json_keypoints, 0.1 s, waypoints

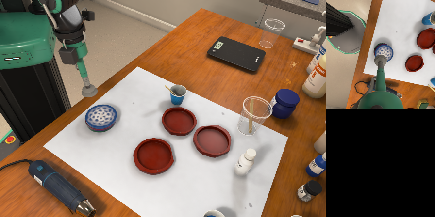R 254 312 122, 4 7 -100, 36 93 8, 40. Camera 770 396 615, -64 17 -75, 19 98 6
{"arm": {"points": [248.6, 304.4, 241.3, 242.8, 284.4, 119.4, 264.4, 340.2, 124.0]}}

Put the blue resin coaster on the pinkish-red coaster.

{"arm": {"points": [248.3, 304.3, 240.7, 242.5, 284.4, 118.7, 264.1, 340.1, 123.3]}}
